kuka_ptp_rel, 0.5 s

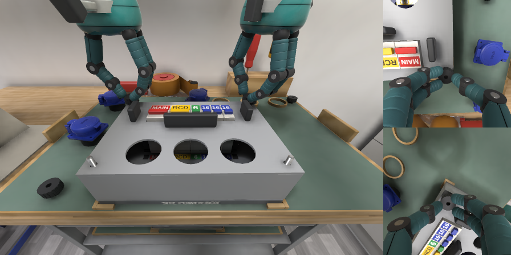R joints 107 53 -96 104 100 -70 -143, 447 -109 114, 1 0 -100, -83 -55 -1, 12, tips 0 -15 145, 12 14 146, -12 14 147. L joints 132 43 -131 104 -57 46 145, 445 115 113, 1 1 -100, 8 100 1, 12, tips 0 15 146, 12 -14 146, -12 -14 146. Torso joints 472. Base. Head 0 37. Camera 193 0 218, 80 0 -60, 0 -100 0

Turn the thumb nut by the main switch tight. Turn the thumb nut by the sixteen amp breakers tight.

R: PTP_REL {A1 3.20, A2 0.17, A3 -3.92, A4 0.47, A5 1.87, A6 2.66, A7 59.90}
R: GRIP(11.6)
L: PTP_REL {A1 -6.50, A2 4.46, A3 9.95, A4 0.12, A5 -8.42, A6 7.16, A7 -55.43}
L: GRIP(11.3)
L: SET_middle({middle_x 0.0, middle_y -0.4, middle_z 1.1})
SET_torso({t1 -0.8})
